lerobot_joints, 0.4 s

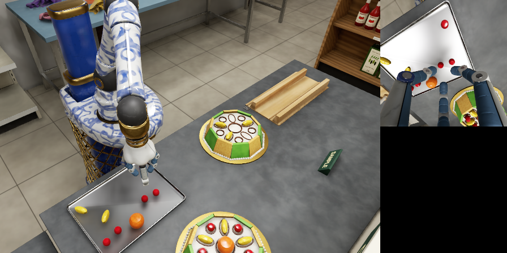R joints -15 21 -41 108 17 58 -68, 452 -138 965, -1 1 -100, 83 56 0, 33, tips 0 -24 147, 21 12 146, -21 12 146. Torso joints 495. Base. Camera 940 -403 1675, -53 49 -69, 68 74 1
{"j1.pos": -14.6, "j2.pos": 20.7, "j3.pos": -41.4, "j4.pos": 107.8, "j5.pos": 16.5, "j6.pos": 58.2, "j7.pos": -68.1, "grip.pos": 23, "thumb_x.pos": 0.0, "thumb_y.pos": -24.4, "thumb_z.pos": 146.7, "index_x.pos": 21.5, "index_y.pos": 12.3, "index_z.pos": 146.5, "middle_x.pos": -21.4, "middle_y.pos": 12.3, "middle_z.pos": 146.4, "t1.pos": 495.1, "forward.pos": 0.0, "left.pos": 0.0, "turn_left.pos": 0.0}

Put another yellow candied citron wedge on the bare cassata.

{"j1.pos": 1.9, "j2.pos": 29.0, "j3.pos": -40.4, "j4.pos": 101.4, "j5.pos": 21.7, "j6.pos": 57.9, "j7.pos": -88.8, "grip.pos": 23, "thumb_x.pos": 0.0, "thumb_y.pos": -24.2, "thumb_z.pos": 146.7, "index_x.pos": 21.6, "index_y.pos": 12.3, "index_z.pos": 146.4, "middle_x.pos": -21.5, "middle_y.pos": 12.2, "middle_z.pos": 146.3, "t1.pos": 494.6, "forward.pos": 0.0, "left.pos": -0.2, "turn_left.pos": 0.0}
